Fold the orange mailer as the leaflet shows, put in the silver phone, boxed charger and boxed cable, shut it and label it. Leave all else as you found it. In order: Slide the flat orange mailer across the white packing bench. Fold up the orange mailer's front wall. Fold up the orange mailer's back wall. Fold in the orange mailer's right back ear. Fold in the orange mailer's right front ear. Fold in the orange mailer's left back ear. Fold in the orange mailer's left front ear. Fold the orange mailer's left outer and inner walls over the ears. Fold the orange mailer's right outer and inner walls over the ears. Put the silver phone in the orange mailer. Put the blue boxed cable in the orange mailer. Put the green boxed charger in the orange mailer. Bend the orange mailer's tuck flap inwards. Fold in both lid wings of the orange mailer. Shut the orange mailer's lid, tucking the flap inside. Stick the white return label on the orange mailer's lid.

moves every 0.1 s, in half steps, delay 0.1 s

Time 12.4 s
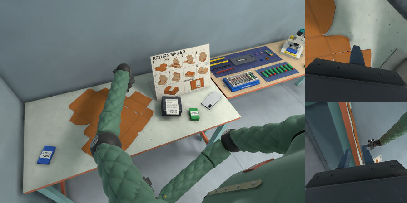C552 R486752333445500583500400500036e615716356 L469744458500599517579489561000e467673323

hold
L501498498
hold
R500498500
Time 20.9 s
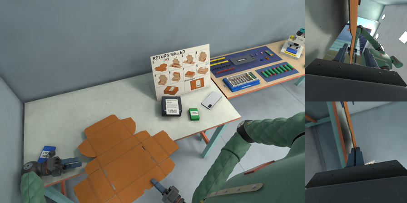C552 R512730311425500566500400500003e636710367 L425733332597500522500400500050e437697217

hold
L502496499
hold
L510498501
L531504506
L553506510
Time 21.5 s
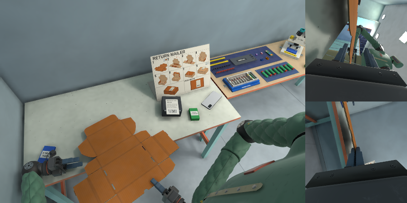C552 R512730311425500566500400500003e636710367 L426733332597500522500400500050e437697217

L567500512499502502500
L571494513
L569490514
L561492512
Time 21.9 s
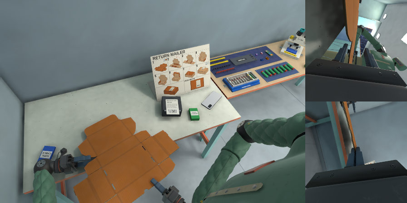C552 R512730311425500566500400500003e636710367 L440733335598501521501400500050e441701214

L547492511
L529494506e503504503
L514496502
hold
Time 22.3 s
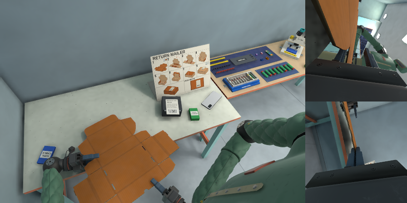C552 R512730311425500566500400500003e636710367 L448732337598501521500400500050e444703213

hold
L502496499500500500460
L502496499500500500460
L502496499500500500460
L502498501500500500460
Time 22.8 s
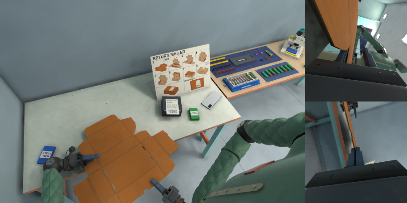C552 R512730311425500566500400500003e636710367 L448732337598500521500400500033e444703212

L502498501500500500477
hold
hold
hold
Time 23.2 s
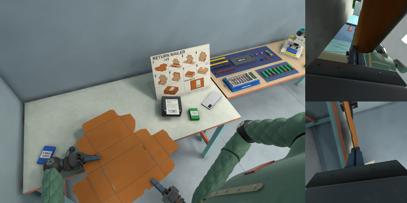C552 R512730311425500566500400500003e636710367 L448732337598500521500400500003e444703213

R501496502497498497500 L501492502505500503500
R495496511484498490500 L497484512517500513500
R487496525472498480500 L490482522528500520500
R477500539469498477500e501482527 L482492537531500523500
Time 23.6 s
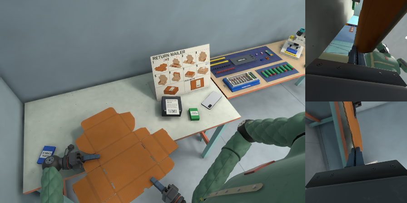C552 R511730313425509566494400507003e637710368 L447731339598504522506400492003e444703213

R471506552467500477500e495476536 L477502548531500523500
R468510558467500477500e490476537 L476506551531500525500
R467510560467500475500e488474536 L476506550533500525500
R467510560467502475500e484474535 L479508548533500523500
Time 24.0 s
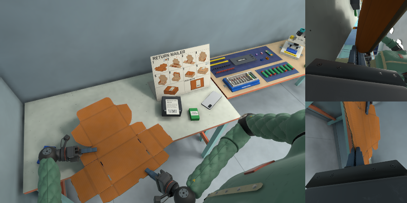C552 R505732324428537559477407530003e637705374 L442732349596515524522407471003e442702221

R468508558469502475500e480472536 L479508546531500523500
R465510561469502475500e475470539 L479508546531500525500
R465512561469502477500e473470538 L480508544531500525500
R464512563467500475500 L480510544531500525500
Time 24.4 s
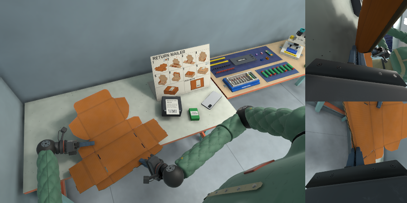C552 R496735338439565546460425552003e633698384 L435734360592526529538423449003e441701232

R464512563469502475500 L482512545531500523500
R462512562469502477500 L482512543531500523500
R462514564469500477500 L482510545531500525500
R460514564469500477500 L482512543531500525500
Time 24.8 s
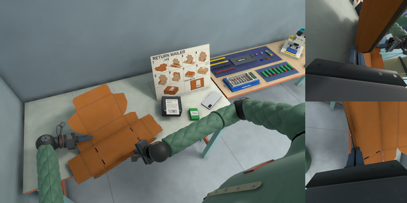C552 R489737350450581530450444566003e629693390 L431737368588532535548440435003e442701237

R464514559469502475500 L486512538531500525500
R473508547469502475500 L493506525527500522500
R478502536471500478500e454474523 L500502515522500518500
R482500528471500478500 L499504512
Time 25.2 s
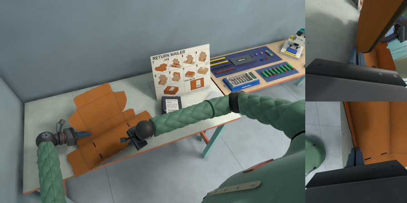C552 R482740361467594509442472576003e621687396 L427740375582538543556464425003e442702241

R482502528471500478500 L498504516503500503500
R482506530471500478500 L497504520
R483506526469500477500 L498504516
R486502521469500475500 L502500509
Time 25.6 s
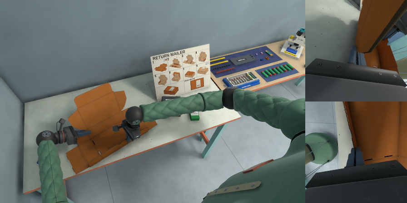C552 R478741367483598487440500580003e613683399 L425741379581539544557468424003e443702244

R490502514471498476500
R493504511471498476500
R494504509471500476500
R494506509469500475500
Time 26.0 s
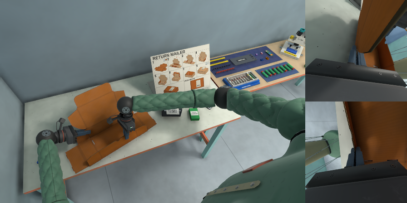C552 R476742370500594465442528576003e604682398 L425742379581539544557467424003e442701245

R493506511469498475500
R494508509469498475500
R497506505479500484500 L506498500504500501500
R503500497503500503500 L509496498509500505500
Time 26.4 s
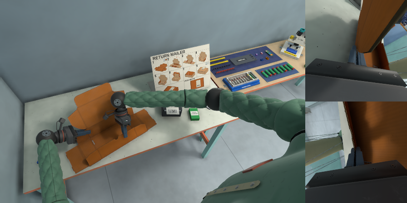C552 R474743373515582444449555567003e593682395 L425742379581539544557467424003e442701245

R508494492524500517500 L511494497512500509500
R511494489531498523500 L511494497514500510500
R512494487531498523500 L510496494514500510500
R509496488531498523500 L509496496514500510500
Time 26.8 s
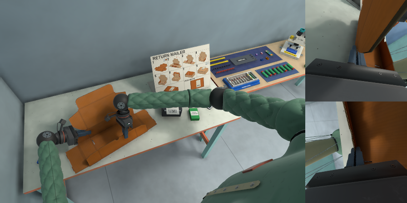C552 R476742371505591459444536575003e598682397 L426741378579540547558477422003e443702242

R509496488531498523500e530496510 L507498496514500510500e502500499
R509498488531498525500 L507498496514500510500
R509498488531498525500 L507498496514500510500
R509500488529498522500 L509496496514500510500
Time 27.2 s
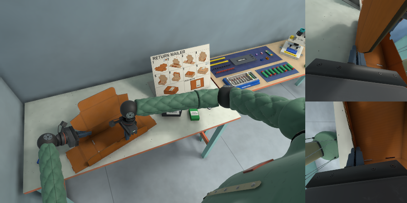C552 R478741368486598485440504580003e610682399 L426741377576541551559490420003e445704238

R509500488524500519540 L509498496512500509500
R506500493513498512540
R502500499503498503540
R501500498500498500535
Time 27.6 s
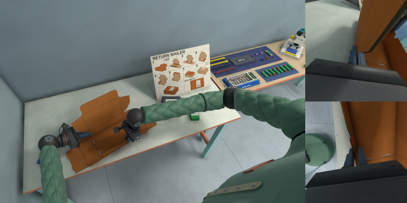C552 R479741367477597496440489579024e614683399 L427741377574541553560496420003e446705236

L502496499
R502498499
R509482496
R522446489
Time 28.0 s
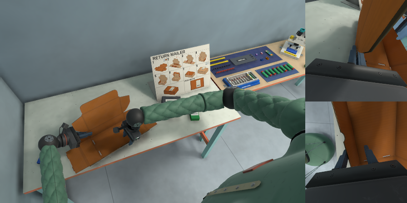C552 R479741367477597496440489579048e614682399 L427741377574541553560496420003e446705236

R526428486
R517454490
R507484496
hold
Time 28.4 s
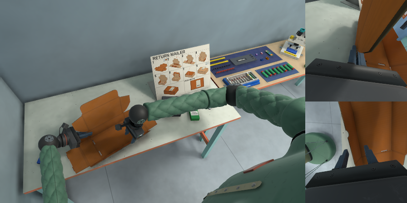C552 R482731365477597496440489579048e616680401 L427741377574541553560496420003e446705236

R502498501
hold
hold
hold
R504498501
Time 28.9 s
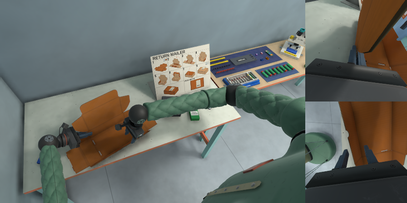C552 R482731365477597496440489579048e616680401 L427741377574541553560496420003e446705236

hold
hold
R502496499
R502496499500502500460
R510494509495512505460
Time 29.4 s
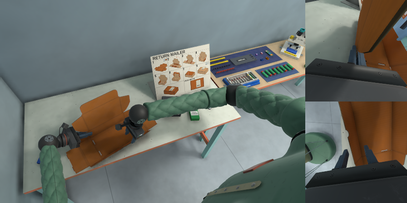C552 R482731365477597496440489579048e616680401 L427741377574541553560496420003e446705236

R519494522491524510460
R525492530488532513460
R523492529488534515475
R521492529488534515500
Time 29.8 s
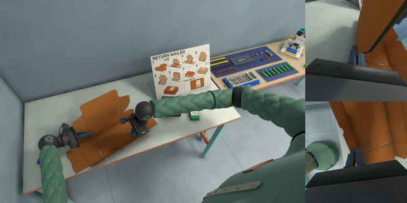C552 R486730370469595494456491589006e624682400 L427741377574541553560496420003e446705236

R523494529488534515500
R523492529488534515500
R523492529488532513500
R523492529488532513500e545510485
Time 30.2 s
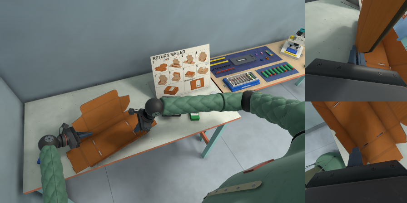C552 R490729376457590495481497598000e637686396 L427741377574541553560496420003e446705236

R523492529488534515500e546510483
R519494530488534515500
R514494531488534515500
R506496531488532515500
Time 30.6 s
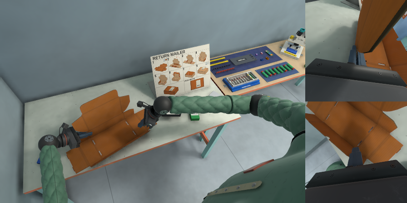C552 R494728383447585498506506600000e648688392 L427741377574541553560496420003e446705236

R499498533488532513500
R495500534488534513500
R493500533488534515500
R493502533488534515500
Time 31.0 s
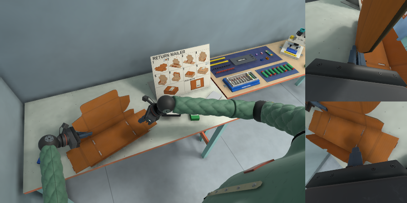C552 R494728390439579505529517594000e653693386 L427741377574541553560496420003e446705236

R493500535490532514500
R493500535490532514500
R493500535488534515500
R493500535488536515500
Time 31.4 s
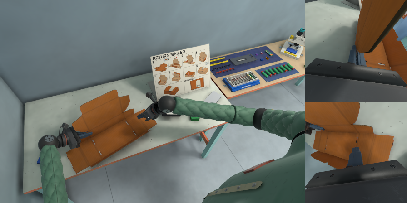C552 R492729398433573514549529582000e654699378 L427741377574541553560496420003e446705236

R493500535488534513500
R493502533488532513500
R492502537490532514500
R487504540490530514500
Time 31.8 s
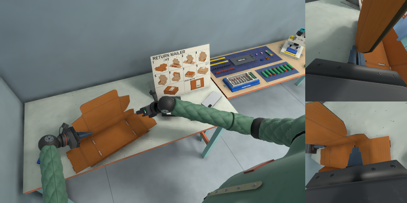C552 R489730407430567525565544562000e650709366 L427741377574541553560496420003e446705236

R480508544491528512500
R465514555494518507500
R449526565e430496522
R437540556e425492525
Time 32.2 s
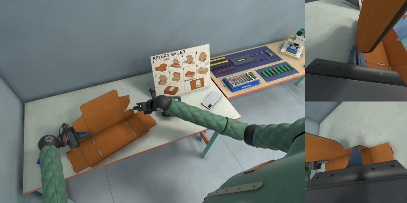C552 R483733417431565531570550551000e643713362 L427741377574541553560496420003e446705236

R437552525e426502507
R475536485e466510487
R522510456e516512477
R541496439e535514470
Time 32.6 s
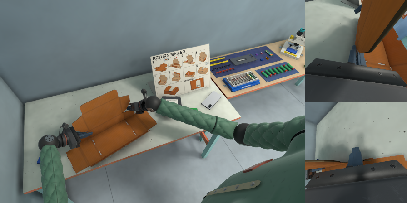C552 R475742420431565531570550551000e632713363 L427741377574541553559496420003e446705236

R529496429e524518463
R505496427e500520463
R479498430e478520465
R458498439e456518472
